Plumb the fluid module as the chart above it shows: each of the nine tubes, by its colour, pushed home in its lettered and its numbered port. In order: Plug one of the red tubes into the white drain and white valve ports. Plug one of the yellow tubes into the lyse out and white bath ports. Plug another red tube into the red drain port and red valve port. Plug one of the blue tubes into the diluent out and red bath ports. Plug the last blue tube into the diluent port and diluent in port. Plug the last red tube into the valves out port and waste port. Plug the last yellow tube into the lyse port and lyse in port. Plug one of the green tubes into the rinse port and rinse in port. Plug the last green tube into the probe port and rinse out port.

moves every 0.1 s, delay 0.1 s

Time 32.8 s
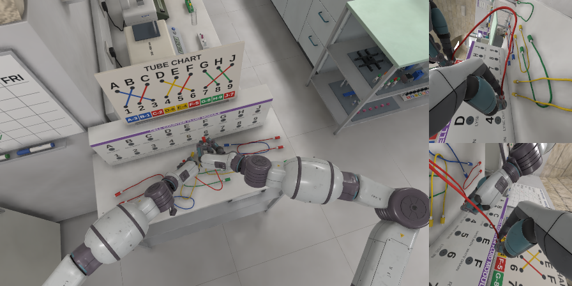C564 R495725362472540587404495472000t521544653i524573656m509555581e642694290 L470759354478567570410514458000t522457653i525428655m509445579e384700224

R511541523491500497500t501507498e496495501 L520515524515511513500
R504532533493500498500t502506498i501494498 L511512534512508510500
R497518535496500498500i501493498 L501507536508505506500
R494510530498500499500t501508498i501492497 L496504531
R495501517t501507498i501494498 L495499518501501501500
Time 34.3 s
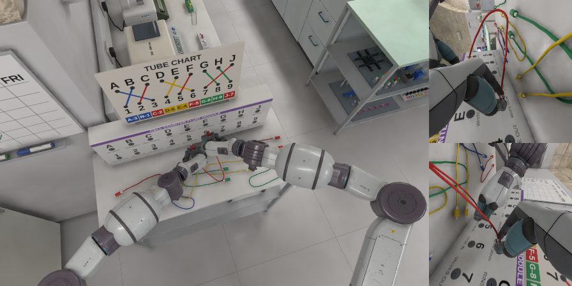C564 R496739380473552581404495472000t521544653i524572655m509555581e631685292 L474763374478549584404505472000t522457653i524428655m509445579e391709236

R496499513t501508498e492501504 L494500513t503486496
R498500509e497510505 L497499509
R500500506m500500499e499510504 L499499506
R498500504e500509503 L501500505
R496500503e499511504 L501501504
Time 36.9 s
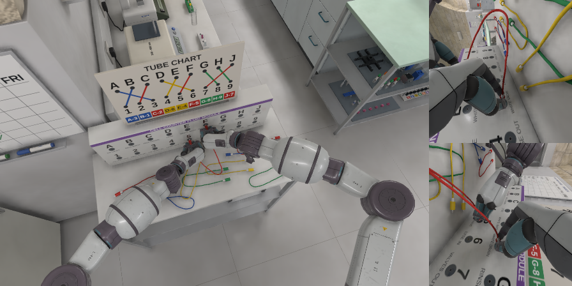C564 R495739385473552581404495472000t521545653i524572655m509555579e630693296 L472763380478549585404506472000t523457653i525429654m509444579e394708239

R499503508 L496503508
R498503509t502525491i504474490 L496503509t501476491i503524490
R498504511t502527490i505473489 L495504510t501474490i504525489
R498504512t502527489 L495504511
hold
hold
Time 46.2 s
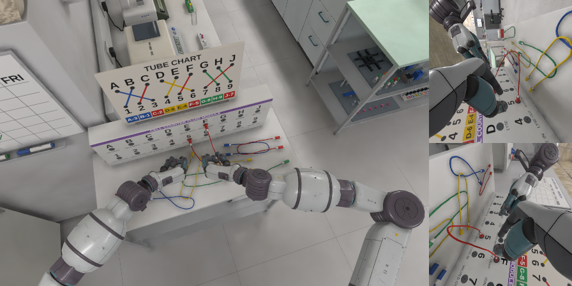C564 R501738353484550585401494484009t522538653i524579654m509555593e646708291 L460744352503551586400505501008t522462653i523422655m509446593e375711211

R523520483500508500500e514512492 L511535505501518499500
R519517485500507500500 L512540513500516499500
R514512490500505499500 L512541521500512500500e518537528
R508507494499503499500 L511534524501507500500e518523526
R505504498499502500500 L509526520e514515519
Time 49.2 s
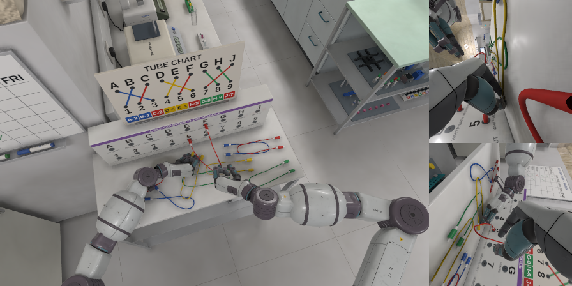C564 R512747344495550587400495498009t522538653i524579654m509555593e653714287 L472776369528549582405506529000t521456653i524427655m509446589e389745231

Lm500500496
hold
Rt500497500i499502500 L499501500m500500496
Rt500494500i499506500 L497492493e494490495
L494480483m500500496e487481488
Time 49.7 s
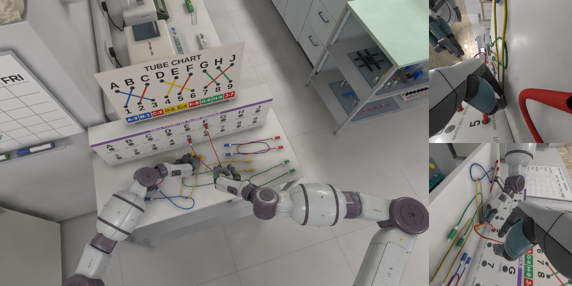C564 R512747344495550587400495497010t522536653i523580654m509555593e653714287 L472776369528550582404506529000t521456653i525428655m509446583e388744231

R500499500498501501500 L493466472501499501500
R499497499496502501500 L494460464502498501500t501491498i500510497m500499498
R499494500491503503500 L499457460504497500500t501494499i500507498m500498499e476475465
R499491502486505504500 L505458460506495500500m500499501e478473465
R499489504482507506500 L511460460508494500500e480469465
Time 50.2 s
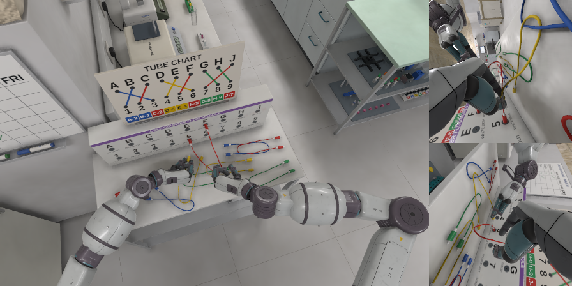C564 R512746344496557582400492501017t521532653i523584654m509555593e652711287 L469758353524546585403504525000t521457653i524428655m509444579e377731216

R498488504480507506500 L514461460509493500500m500500502e483465466
R498489503481507506500 L513463463508493499500
R498489503483506505500 L512466467508494500500e490466473
R499492503485506505500 L510472472507495500500e494471479
R500493503487505504500 L509476476505496500500i501506498e496479483
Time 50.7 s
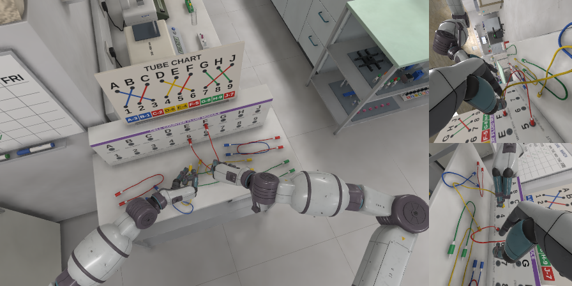C564 R511742345497578563402485515017t522532653i523584654m509555593e649707288 L474741336514534593401501514000t521457654i524428655m509444581e371716203

R500495503489504503500e499498501 L509480480504497500500e496492487
R499495503490503503500e497498502 L509482481504497500500e495507490
R499494503489504504500e498497501 L508480480505496500500
R498492503486506505500 L509470476507494500500
R497491503482507505500 L510460474509493500500t501492498i501508498
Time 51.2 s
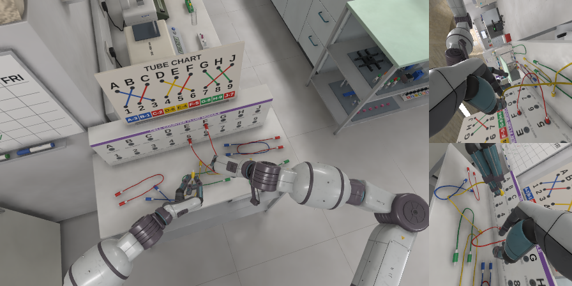C564 R511739345495589545405482526017t522532653i523584654m509555593e648705289 L478729325507526596400500508000t521457654i524428655m509444581e369713196

R495491503482506506500 L507449483509493499500t501491497i501509497m500500499
R493492502483506506500 L503445496508493499500t502489497i502510497m500500498
R492494502484506505500 L501444506507494500500t502488497i502511497
R491494501485505504500 L499445510507494500500t502487496i502512496e506484515
R491494500486505504500e491497505 L498444512507495500500i502513496m500500499e506482516
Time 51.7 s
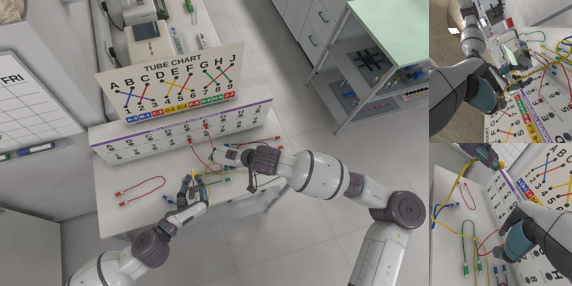C564 R507735345489598515411483543017t522532653i523584654m509555593e642705292 L481701320495511599400500495000t521456653i524428655m509444579e369714199

R491494500487505505500e491497504 L498445512507495500500e507480517
R491494500487505505500 L499444512507495500500e509480517
R491496500487505504500 L499445512507494500500e509479516
R491495501486505504500 L498444513507494500500
R491497500486505504500 L498445513507494500500
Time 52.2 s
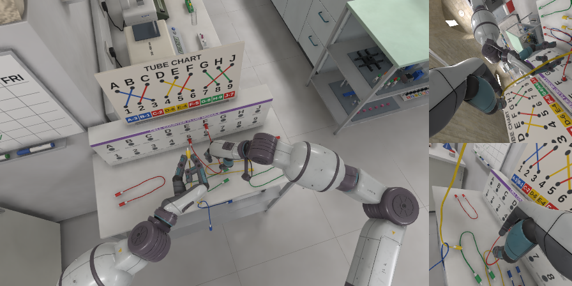C564 R502732344481598493416488553017t522532653i523584654m509555593e638705295 L479672326485500599401502485000t521456653i524428655m509444579e374703207

R490493500486505505500 L498443512507495500500
R491495500487505505500 L499445511507495500500
R492495500487506505500 L498444511507494500500e515476517
R492496500487505504500 L499447512507494500500e515475515
R492496500488504504500 L499451511507495500500
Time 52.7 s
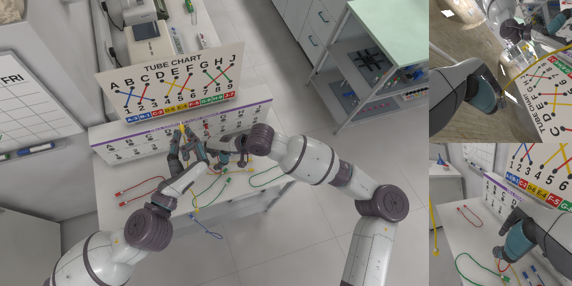C564 R498729343473593474422494562017t522532653i523584654m509555593e634706297 L478646331477490597403504477000t521456653i524428655m509444579e380695214

R493499500490504503500 L499461509505496500500
R496498500494503502500 L499477505
L500491501
R500499499
L499500500501500500500t501491497i501509497
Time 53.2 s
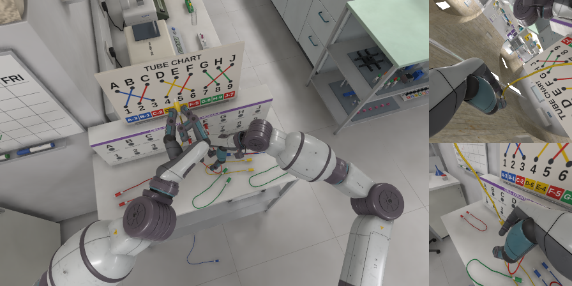C564 R495728343467587462425500567017t522532653i523584654m509555593e632708298 L478629335472484594404505472000t521456653i524428655m509444579e385687219

Lt501494498i501506498
Lm500500501
Lm500500502
hold
L500500499
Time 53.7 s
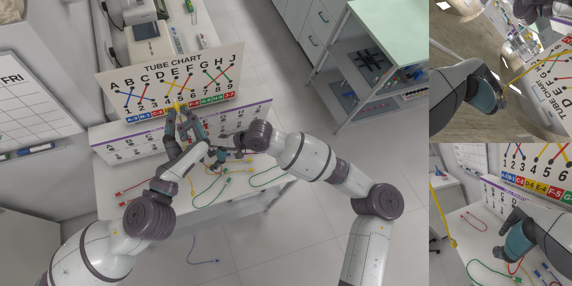C564 R495728343467587463425500566017t522532653i523584654m509555593e632708298 L477629335472483594404506472000t521457653i525428655m509444580e384687219

hold
hold
hold
R493500484e501495499
R487499469e502493498
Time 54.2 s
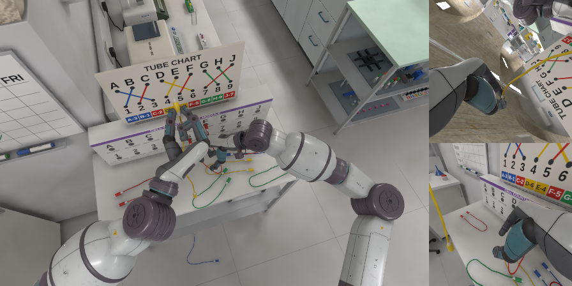C564 R495728343467587463425500566017t522532653i523584654m509555593e632708298 L477629335472483594404506472000t521457653i525428655m509444581e384687219

R484498462e501491498
R486499467e500494499
R491500480e498495500
R497501493
hold
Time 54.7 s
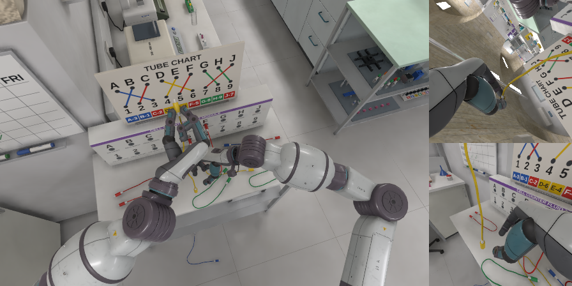C564 R488728328467587463425500567017t522532653i523584654m509555593e633704297 L477629334472483594404506472000t521457653i525428655m509444581e384687219

hold
hold
hold
R497502500496500495500
R495504500492500489500
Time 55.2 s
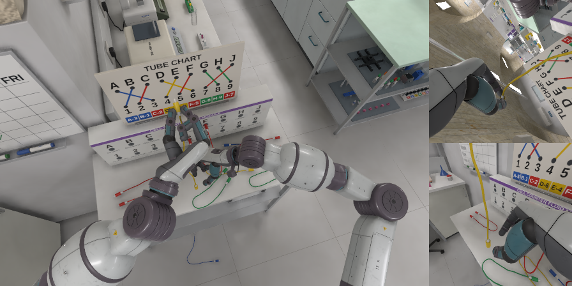C564 R488728328467587462425501567017t522532653i523584654m509555593e631704297 L477629335472483594404506472000t521457653i525428655m509444581e384687219

R492505500490500486500
R493504500491500488500
R496502500495500493500
R500500500498500497500
hold
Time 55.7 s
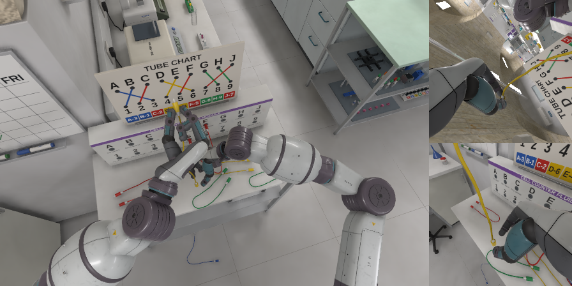C564 R486729328482585450427522565017t522532653i523584654m509555593e621700301 L477630335471483594404506472000t521457653i525428655m509444581e384687219

hold
hold
hold
R502501504504500504500
R505501508508500507500
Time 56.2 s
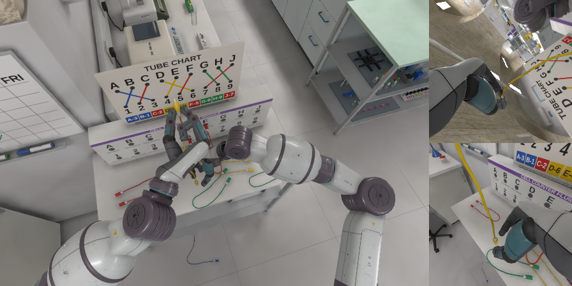C564 R486729328482585451427522565017t522532653i523584654m509555593e622700301 L477630335472483594404506472000t521457653i525428655m509444581e384687219

R508501510509500508500e521508494
R506500509508499508500e516505495
R503501506e510504497
hold
hold
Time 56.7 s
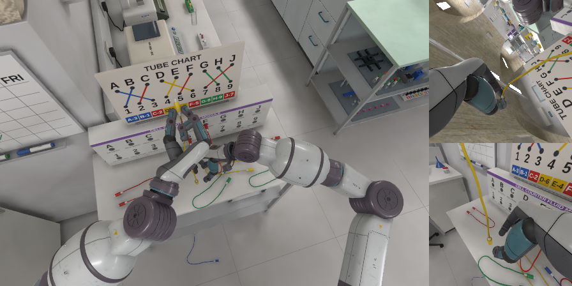C564 R488730332473588461425506566017t522532653i523584654m509555593e628703299 L478629335472483594404506472000t521457653i525428655m509444581e384687219

R500500500
hold
Ri500501500
R496500494502500501500t500504500i500498500
R488501485504500501500t500505500i500497500
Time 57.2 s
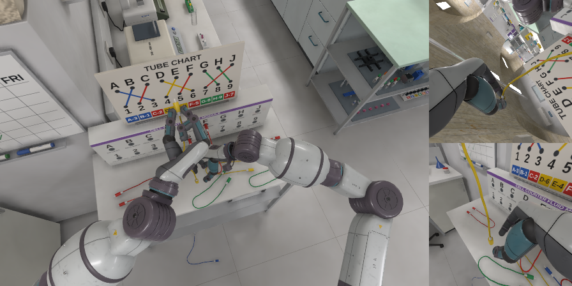C564 R488730332473588461425506566017t521532653i523585654m509555593e629703299 L478629335472483594404506472000t521457653i525428655m509444581e384687219

R487501484505500501500
R493501491t500503500i501496500
R499501498t500503500
Ri500497500
Rt500503500i500497500
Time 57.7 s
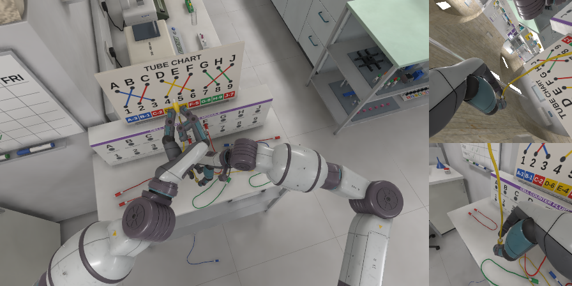C564 R484730327472590466425502566009t522538653i524580654m509555593e628702299 L477629335472483594404506472000t521457653i525428655m509444581e384687219

Rt500503500i500497500
Rt499503500i500497500
Rt499503500i500497500
Rt499503500i500497500
R500500500t500503500i500496500
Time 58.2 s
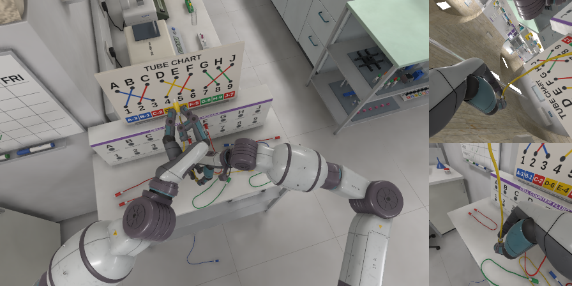C564 R484730328472589465425502566002t521542653i524575655m509555593e628702299 L477629335472483594404506472000t521457653i525428655m509444581e384687219

Rt500499500i500501500
Rt501503499i501497499m500500498
Rt501507498i501493498m500499496
Rt501510497i501491497
Rm500500496
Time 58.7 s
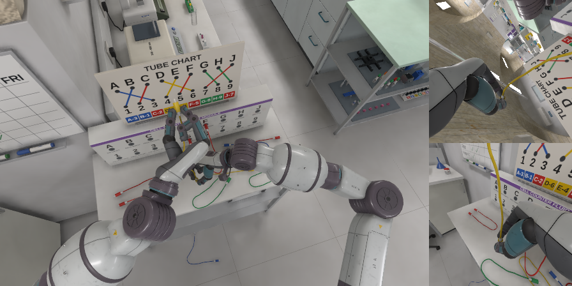C564 R484730328472589465425502566000t521543653i524574654m509554591e628702299 L477629335472483594404506472000t521457653i525428655m509444581e384687219

Ri501491497m500500496
Rm500500496
Ri501492498
Rt501504499i501496499m500500499
Rt500499500i500500499m500500502
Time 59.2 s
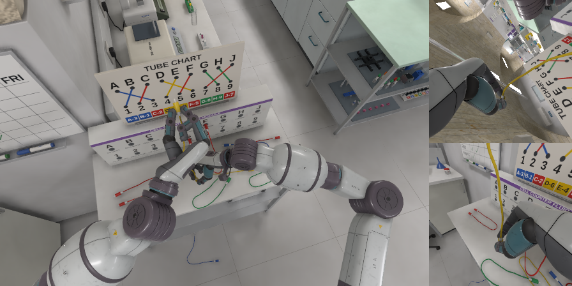C564 R484730328472589465425502566000t521544652i524573654m509554586e628702299 L477629335472483594404506472000t521457653i525428655m509444581e384687219

Ri500501500
Rt500499500
Ri500501500
Rt500498500i500501500
Rt500493500i499505500m500500501
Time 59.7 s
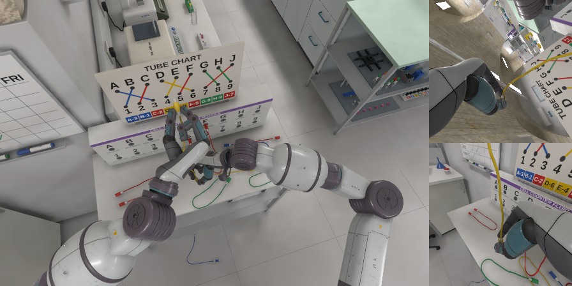C564 R484730328472589465425502566002t521543653i524575654m509554587e628702299 L477629335472483594404506472000t521457653i525428655m509444581e384687219

Rt501490500i499509500m500500503
Ri499507500
Rm500500503
Rm499500503
Ri500501500
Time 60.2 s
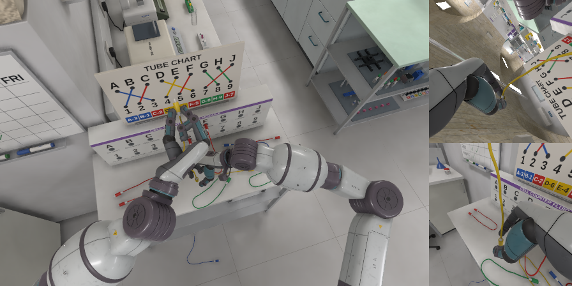C564 R484730328472589465425502566016t522533653i523584654m509554592e628702299 L477629335472483594404506472000t521457653i525428655m509444581e384687219

R501500502t500499501
R503499505
R507499509
R511498513
R511499513
R507499510
